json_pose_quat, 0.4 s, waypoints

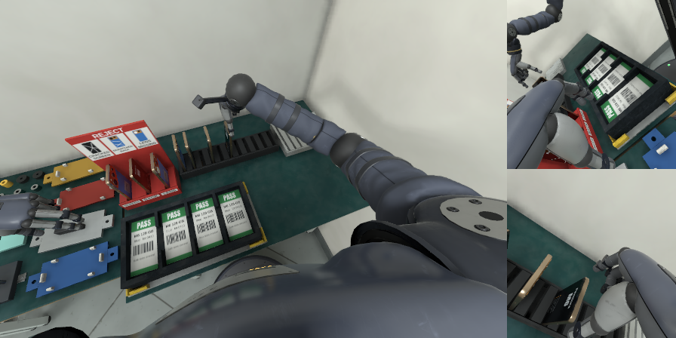R 606 -75 194, 0 6 -100, 100 5 0, 63, tips 15 -6 125, 15 99 125, 6 44 74, -10 40 66, -21 39 59. L 366 399 212, 1 -18 -98, 12 98 -17, 90, tips 15 6 124, 24 -100 125, 6 -99 125, -10 -40 66, -22 -39 60. Base. Camera 116 -20 674, 50 -15 -85, -29 -96 0
{"right": {"position": [0.606, -0.075, 0.194], "rotation": [0.023, -0.687, -0.726, -0.022], "gripper": 0.063, "thumb": [0.015, -0.006, 0.125], "index": [0.015, 0.099, 0.125], "middle": [0.006, 0.044, 0.074], "ring": [-0.010, 0.040, 0.066], "little": [-0.021, 0.039, 0.059]}, "left": {"position": [0.366, 0.399, 0.212], "rotation": [0.011, 0.059, 0.994, -0.088], "gripper": 0.090, "thumb": [0.015, 0.006, 0.124], "index": [0.024, -0.100, 0.125], "middle": [0.006, -0.099, 0.125], "ring": [-0.010, -0.040, 0.066], "little": [-0.022, -0.039, 0.060]}, "base": [0.000, 0.000, 0.000]}

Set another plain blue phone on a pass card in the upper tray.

{"right": {"position": [0.605, -0.073, 0.158], "gripper": 0.056, "thumb": [0.015, -0.002, 0.125], "index": [0.015, 0.094, 0.125], "middle": [0.007, 0.044, 0.074], "ring": [-0.010, 0.040, 0.065]}, "left": {"index": [0.024, -0.099, 0.125], "little": [-0.021, -0.039, 0.060]}}
